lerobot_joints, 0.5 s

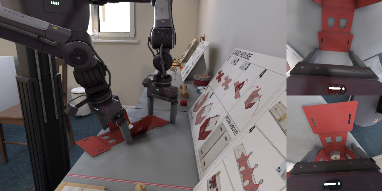R joints 61 42 -93 97 -50 -13 57, 441 -77 18, 7 35 -93, -98 20 0, 110. L joints 88 22 -128 84 -52 2 52, 483 133 12, 0 0 -100, -98 20 0, 101. Torso joints 793. Base. Camera 838 -504 310, -54 79 -29, 82 57 1
{"right_j1.pos": 61.4, "right_j2.pos": 41.5, "right_j3.pos": -93.1, "right_j4.pos": 96.5, "right_j5.pos": -50.3, "right_j6.pos": -12.9, "right_j7.pos": 56.6, "right_grip.pos": 100, "left_j1.pos": 88.4, "left_j2.pos": 21.6, "left_j3.pos": -127.6, "left_j4.pos": 84.2, "left_j5.pos": -51.8, "left_j6.pos": 1.8, "left_j7.pos": 52.1, "left_grip.pos": 92, "t1.pos": 792.8, "forward.pos": 0.0, "left.pos": 0.0, "turn_left.pos": 0.0}

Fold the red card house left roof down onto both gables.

{"right_j1.pos": 60.4, "right_j2.pos": 41.9, "right_j3.pos": -92.5, "right_j4.pos": 96.5, "right_j5.pos": -47.8, "right_j6.pos": -11.9, "right_j7.pos": 55.3, "right_grip.pos": 82, "left_j1.pos": 88.1, "left_j2.pos": 21.4, "left_j3.pos": -127.8, "left_j4.pos": 83.9, "left_j5.pos": -51.7, "left_j6.pos": 1.7, "left_j7.pos": 52.0, "left_grip.pos": 90, "t1.pos": 792.5, "forward.pos": 0.0, "left.pos": 0.0, "turn_left.pos": 0.0}
